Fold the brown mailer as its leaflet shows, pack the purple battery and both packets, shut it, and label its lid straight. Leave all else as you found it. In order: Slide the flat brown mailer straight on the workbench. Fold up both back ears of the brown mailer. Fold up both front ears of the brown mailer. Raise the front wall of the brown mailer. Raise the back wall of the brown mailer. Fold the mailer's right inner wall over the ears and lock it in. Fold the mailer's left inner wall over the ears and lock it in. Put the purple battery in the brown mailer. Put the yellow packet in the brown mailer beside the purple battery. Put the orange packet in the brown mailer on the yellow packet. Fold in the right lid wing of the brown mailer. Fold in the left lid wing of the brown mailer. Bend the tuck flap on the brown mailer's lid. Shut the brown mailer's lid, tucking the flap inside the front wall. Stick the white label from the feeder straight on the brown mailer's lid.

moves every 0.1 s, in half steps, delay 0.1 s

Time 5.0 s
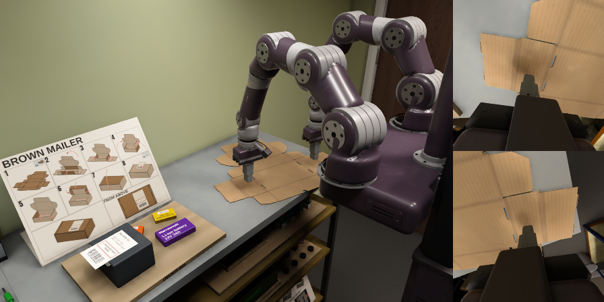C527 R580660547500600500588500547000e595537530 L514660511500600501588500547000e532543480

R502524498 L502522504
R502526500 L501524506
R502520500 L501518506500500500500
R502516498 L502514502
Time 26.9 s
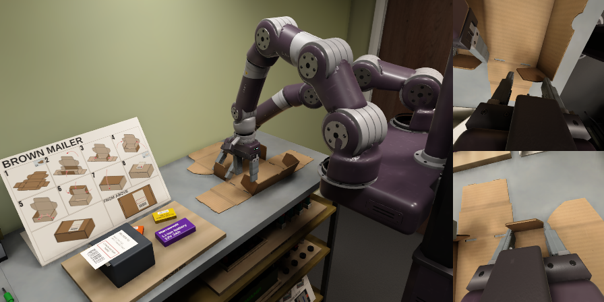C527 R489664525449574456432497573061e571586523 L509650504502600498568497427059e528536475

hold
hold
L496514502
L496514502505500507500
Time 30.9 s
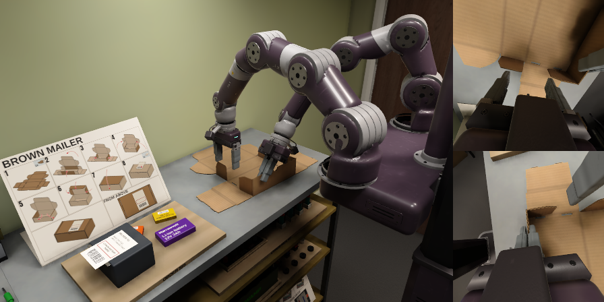C527 R525655500456580459432500573006e586552508 L493647521501600499568499427076e524545479

L471502531
L484500516
L495500506502500502503
hold
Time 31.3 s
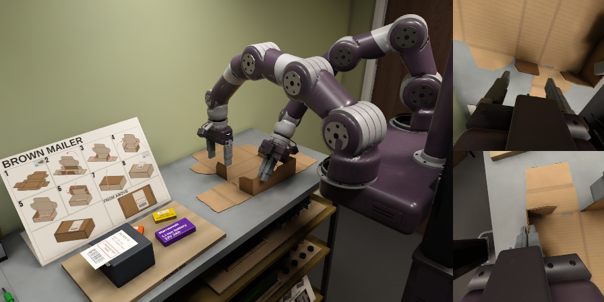C527 R525655500456580459432500573006e586552508 L489648525500600499568500427079e522550480

L502498498
hold
hold
hold
L500520504500504500500
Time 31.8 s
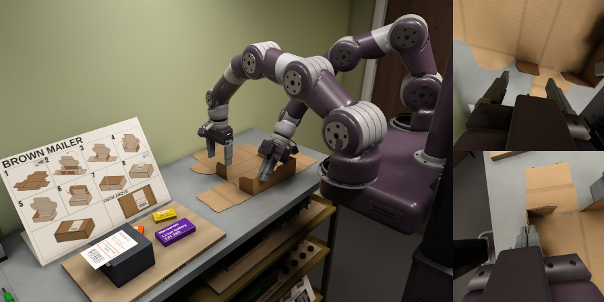C527 R525655500456580459432500573006e586552508 L489647525499600500568500427079e522549480

L499542508
L499556506500506500500
L500560502500506500500
L500556498500506500500
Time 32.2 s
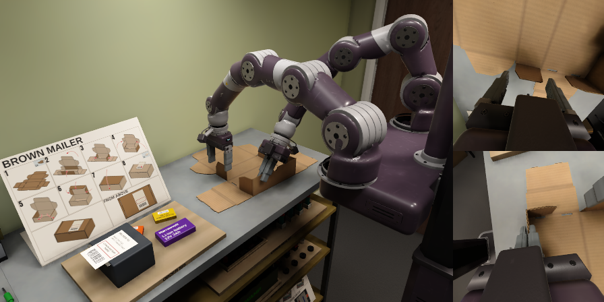C527 R525655500456580459432500573006e586552508 L489657527500600499566500425079e521559483

L502544496502506500500
L509522487
L518502478
L520488478
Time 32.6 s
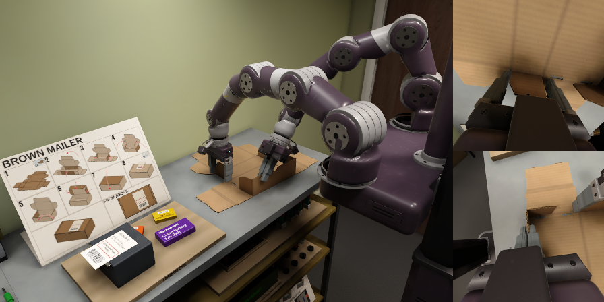C527 R525655500456580459432500573006e586552508 L490664525500600500563500423080e521561482

L521484476
L521482474
L521480474
L525476470
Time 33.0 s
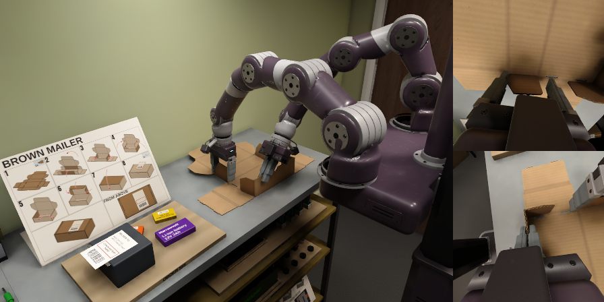C527 R525656500457580459432501573007e586552508 L492660522498600502563503423082e522553481

L527474469494500495483
L527476469494500495500
L530482467494500495477
L532490461
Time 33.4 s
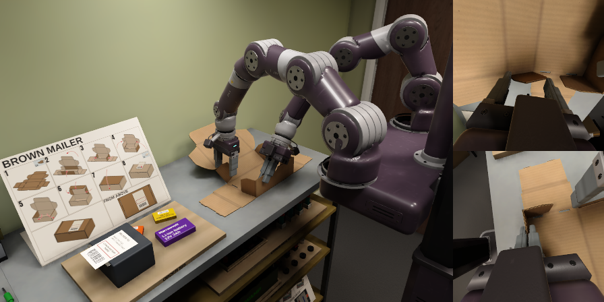C527 R526656499457580458431501572007e586553508 L495653519497600503564505423058e525544478

L537502453493500493503
L544512442
L551520435
L539524448
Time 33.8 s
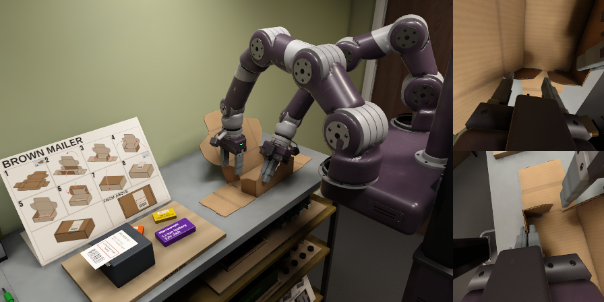C527 R526656499457580458431501572007e586553508 L502650511497600504564505423059e528537474

hold
hold
hold
L505516488492500495508
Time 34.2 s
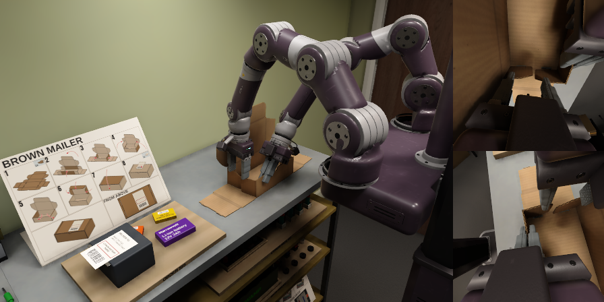C527 R526656499457580458431501572007e586553508 L505651507498600503563504423057e528537474

L507516487494500495514
L510518485
L509518487
L509518487
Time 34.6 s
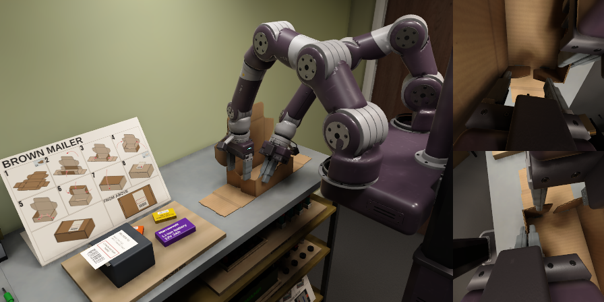C527 R526656500457580458431501572007e586553508 L506651507498600503563503422070e528536474

hold
hold
R493500505502502502517 L507518491
R493494505 L505518492
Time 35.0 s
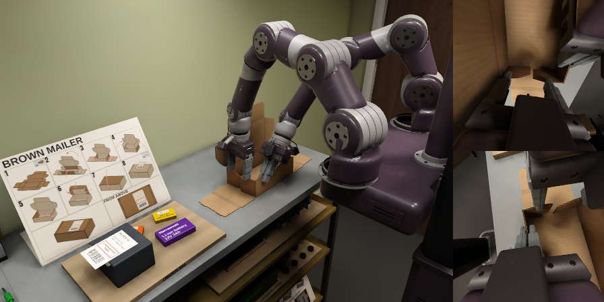C527 R525656500456580459431500573023e586553508 L506651506498600502563503423071e529536474

R497468506500502500500
R503440514 L503518494
R522446542500510496500
R541468571501520490500
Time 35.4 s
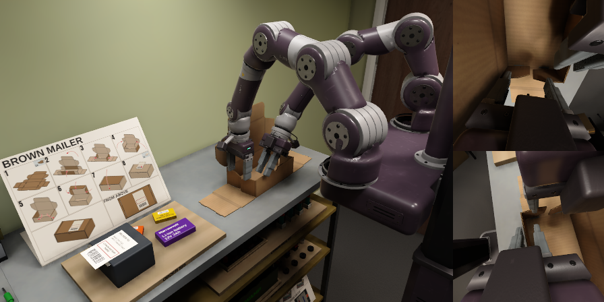C527 R527647504456580460434501575024e589546509 L506651506499600502563502423071e528536474

R552486586500536482500e523462532 Le496514504
R553496588498550476496
R553500588499558472500
R553502588501558470495
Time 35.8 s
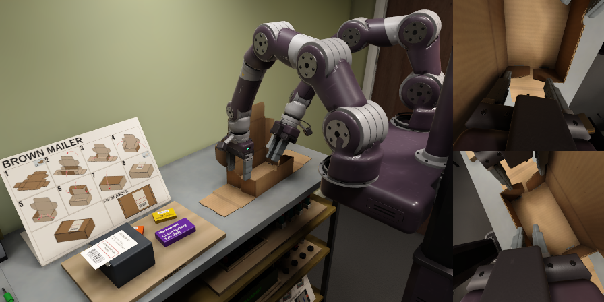C527 R538645523458587474463510592020e594539515 L506651506499600502563502423071e528536474

R553500590501558470500
R553500590501558470495
R555500590501560470500
R555500588501560472500
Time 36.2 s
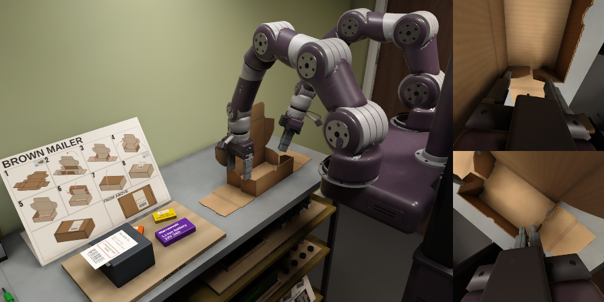C527 R549646541470595489506514599009e595533523 L506651506499600502563502423071e529536474

R553504588501558472500
R556510586501558470491
R556526578503558470500
R559542570503556472500
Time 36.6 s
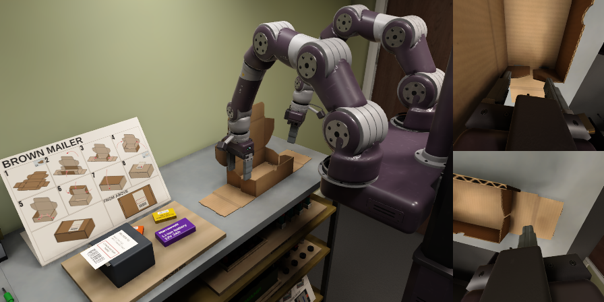C527 R561648559487599498548508587000e594534532 L506651506499600502563502423071e529536474

R560554566502546476500
R556560560502534482500
R542564542503518490500
R526560525502506496500
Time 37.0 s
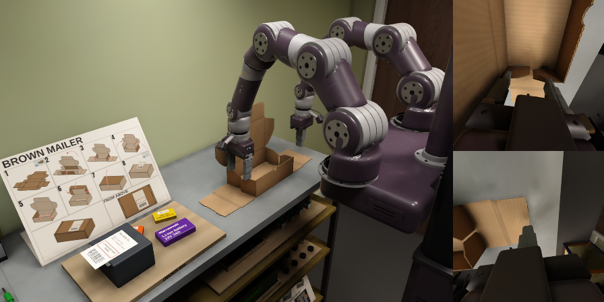C527 R572661571500600499569501572000e595545541 L506651506499600502563502423071e529536474

R511546511
R504530504
hold
hold
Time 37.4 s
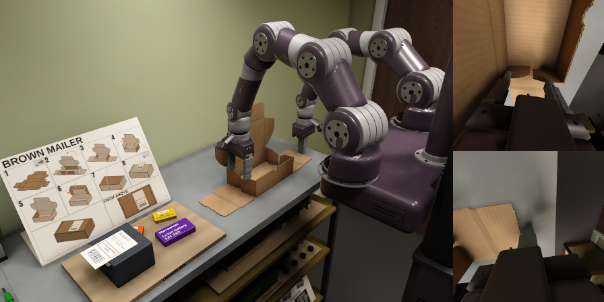C527 R574668573500600500569500572000e595551544 L506651506499600502563502423071e529536474

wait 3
R498502500
hold
hold
R492500495
R487500489
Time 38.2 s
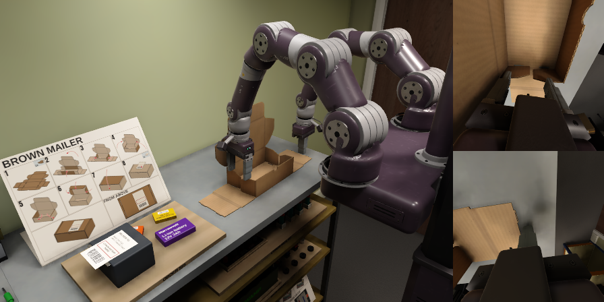C527 R573668573500600500569500572000e594551543 L506651506499600502563502423071e528536474

hold
R494498495
hold
hold
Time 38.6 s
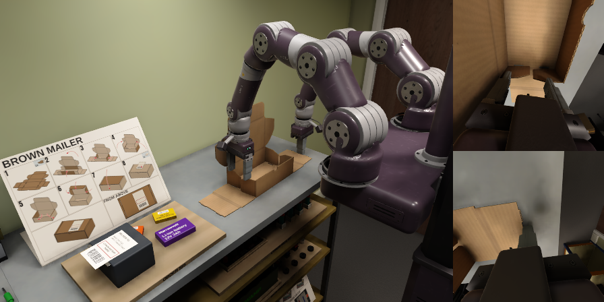C527 R572668571500600500569500572000e594551543 L506651506499600502563502423071e529536474

R498500498
R496500498
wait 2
R496490496
R494478495
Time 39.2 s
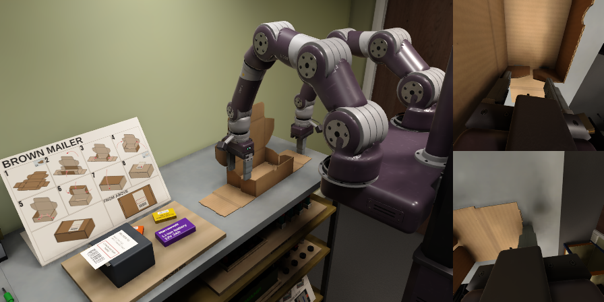C527 R572667571500600500569499572000e594551542 L506651506498600502563502423071e529536474

R493466493
R487456489
R482454482
R478458478
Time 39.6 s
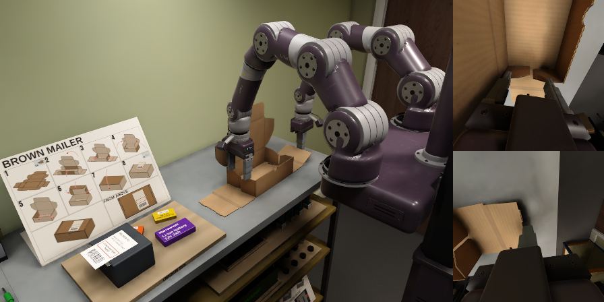C527 R571659570501600501569499572000e594544539 L506651506498600501564502423071e528536474

R473464473
R474472475
R496502498
R522536522
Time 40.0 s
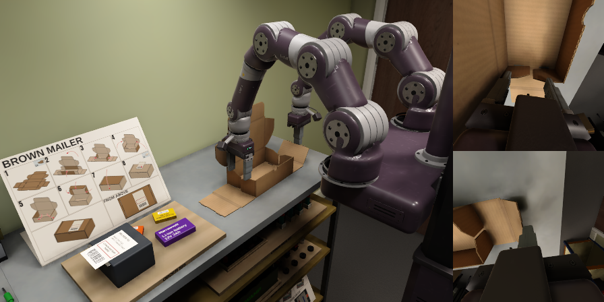C527 R568654567501600501569499572000e593540537 L506651506499600502563502423071e529536474

R529564529 L503518494496500498500
R520572520
R506550505
R495514493
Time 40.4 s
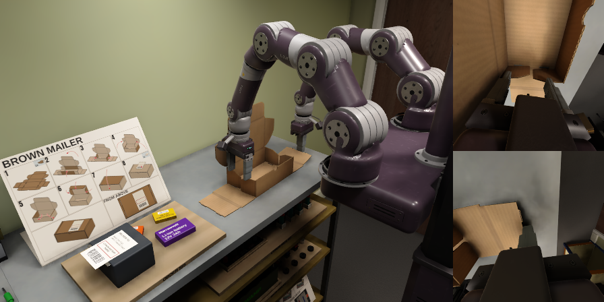C527 R572667571500600500569500572000e594550542 L506651506498600501564502423071e529536474

R485476484
R476452475
R467442467
R460440460500502500516
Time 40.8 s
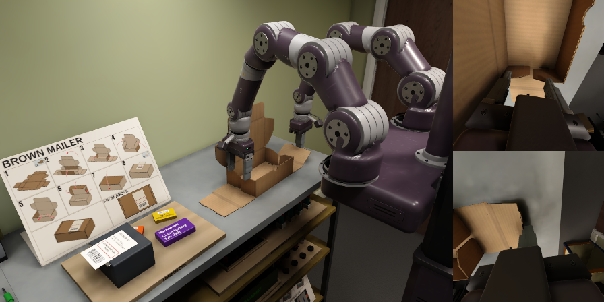C527 R569658568500600501569499572000e592543538 L506651506498600501564502423071e528536474

R456434455
R452430455498500502535
R449438451498500502500
R445452448500502500520
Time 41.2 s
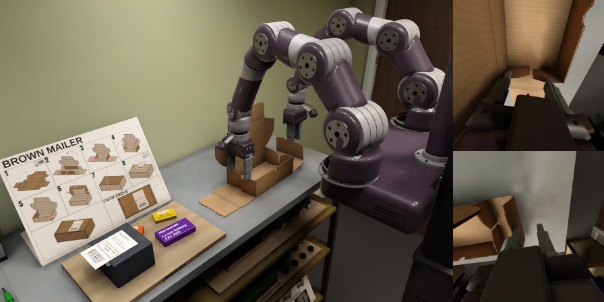C527 R559645558500600500569500572036e590533529 L506651506498600501564502423071e529536474

R443470446
R445490446498500504516
R453514453487500513500
R462536460478500520500
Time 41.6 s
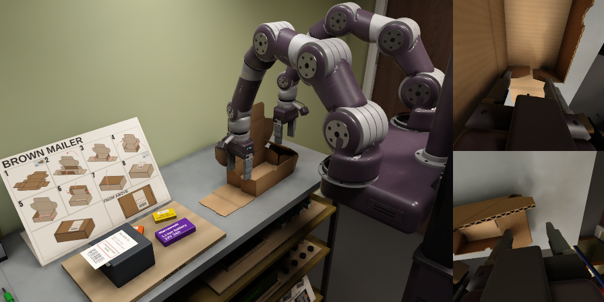C527 R549642547497600497570504572072e585531523 L506651506499600502564502423071e529536474

R469552469473500523500
R475556473478500522482
R480546480493500509500
R487534487509500493470
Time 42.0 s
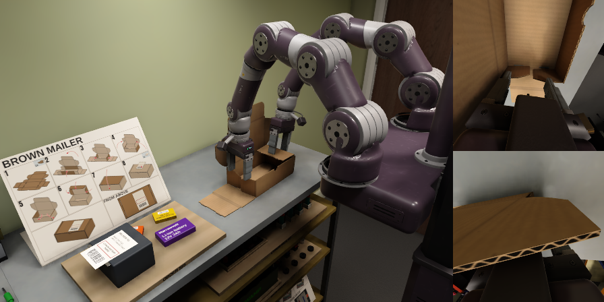C527 R543652541485598484568522570054e583540526 L506651506498600501564502423071e529536474

R494526497524500482500
R498522504532500479500
R498512504523500488500
hold
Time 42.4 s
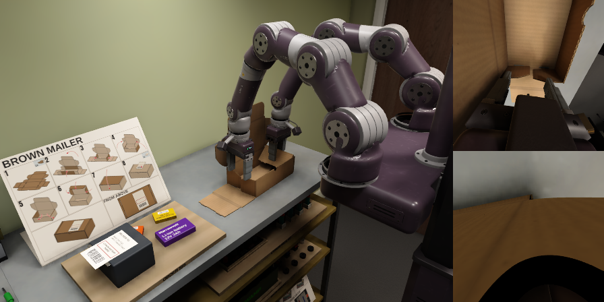C527 R542657541496600501570502572041e577541521 L506651506499600502564502423071e529536474

R500502502504500500494
R495510512513498515500
R486518517521496532500
R486520521528494541500
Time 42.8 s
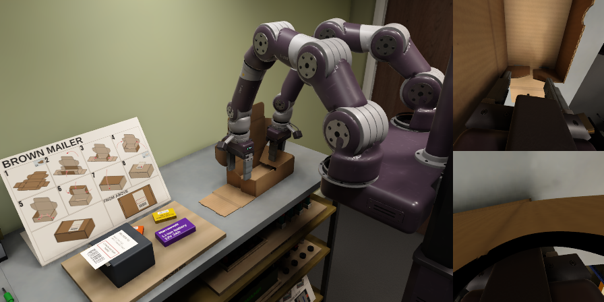C527 R541659543485598510568503573035e578541521 L506651506498600502563502423071e529536474

R488516521534492544500
R486514517543492536500
R490512517552498525465
R497508514545506509500
